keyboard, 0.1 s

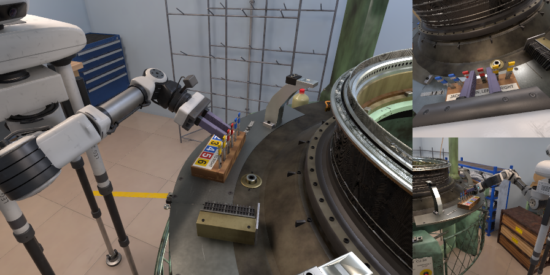R 30 366 608, 81 49 -33, -37 -1 -93, 24. Base. Camera 1575, -2 53 84, 100 4 0

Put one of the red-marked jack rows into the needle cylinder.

> x24
